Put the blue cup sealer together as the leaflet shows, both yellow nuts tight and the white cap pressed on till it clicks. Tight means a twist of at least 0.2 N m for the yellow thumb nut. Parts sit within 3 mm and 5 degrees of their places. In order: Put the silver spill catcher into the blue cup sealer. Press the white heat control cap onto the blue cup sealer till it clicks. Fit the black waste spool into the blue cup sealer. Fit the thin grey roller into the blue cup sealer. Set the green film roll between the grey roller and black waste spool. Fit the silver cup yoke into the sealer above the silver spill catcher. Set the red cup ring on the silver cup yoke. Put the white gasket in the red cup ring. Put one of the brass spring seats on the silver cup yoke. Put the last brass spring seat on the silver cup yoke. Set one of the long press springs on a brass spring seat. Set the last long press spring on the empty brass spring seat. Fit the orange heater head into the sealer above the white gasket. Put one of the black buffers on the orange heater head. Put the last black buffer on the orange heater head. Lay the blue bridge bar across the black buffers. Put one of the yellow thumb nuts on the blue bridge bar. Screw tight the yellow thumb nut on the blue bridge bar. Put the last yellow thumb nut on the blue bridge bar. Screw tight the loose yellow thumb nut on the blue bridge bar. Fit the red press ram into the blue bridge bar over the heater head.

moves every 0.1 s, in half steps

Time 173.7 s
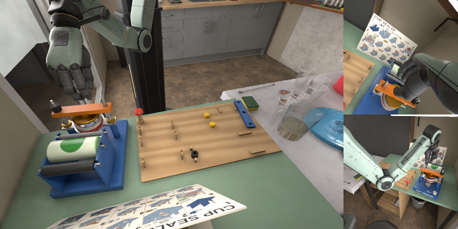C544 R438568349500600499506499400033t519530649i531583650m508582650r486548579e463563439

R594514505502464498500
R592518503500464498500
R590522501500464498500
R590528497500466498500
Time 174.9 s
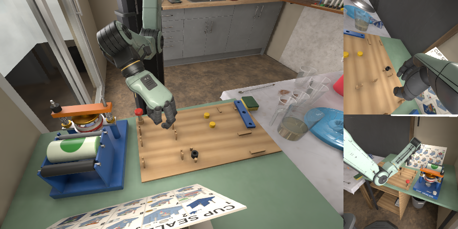C544 R492593343500600500577500437033t519530649i531583650m508582650r486548579e478564438

R567558474500466500500
R569560475498464500500
R569560475498464498500
R567560474498466498500
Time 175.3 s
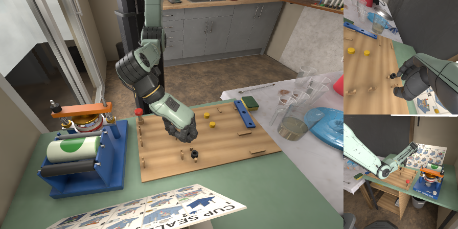C544 R509608337500600501593500464033t519530649i531583650m508582650r486548579e482560429

R565558476498466500500
R559552478498468500500
R549542482498476498500
R534530487498484498500
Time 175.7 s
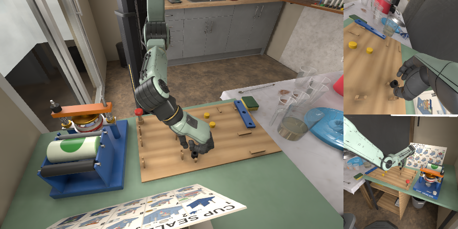C544 R521619332500600501599500484033t519530649i531583650m508582650r486548579e487553418

R518514493498490500500
hold
R500500500
hold
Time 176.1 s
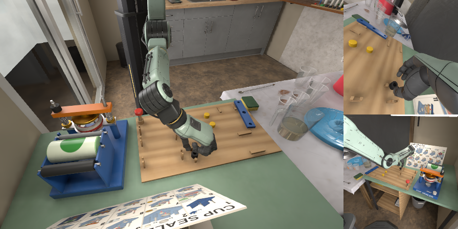C544 R522620332500600500599500487033t519530649i531583650m508582650r486548579e488551416

hold
hold
hold
R500514500
R500528500
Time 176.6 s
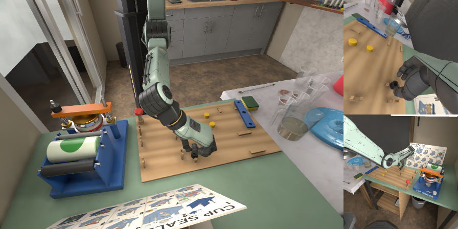C544 R522622332500600500599500487033t519530649i531583650m508582650r486548579e488551415

R500532500
R500528500t500502500i500498500m500498500
R500522500t500505500i500494500m500494500
R500516500t500505500
